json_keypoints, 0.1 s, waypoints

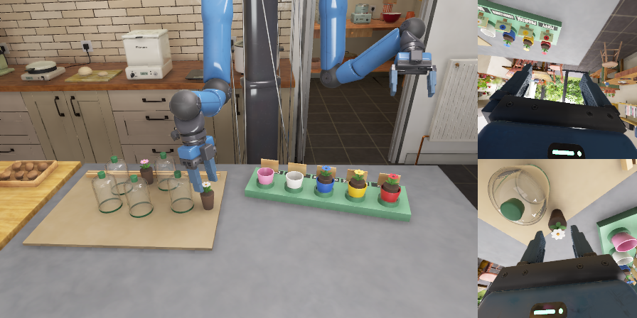R 485 -373 989, 14 11 -98, -64 77 0, 51. L 462 283 1161, 64 -37 -67, 50 87 0, 94. Base. Camera 1232 -470 1487, -84 22 -50, 27 96 -4
{"right": {"points": [468.6, -386.9, 1107.5, 508.0, -400.7, 989.5, 462.2, -345.8, 989.4]}, "left": {"points": [384.6, 327.6, 1241.8, 490.3, 332.7, 1161.5, 433.4, 233.9, 1161.2]}, "base": [0.0, 0.0, 0.000]}

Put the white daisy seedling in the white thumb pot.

{"right": {"points": [468.6, -384.8, 1075.0, 505.6, -397.2, 956.9, 463.6, -347.0, 956.6]}, "left": {"points": [385.2, 326.8, 1243.0, 490.5, 332.9, 1162.2, 434.0, 233.9, 1161.5]}, "base": [0.1, 0.5, 0.000]}
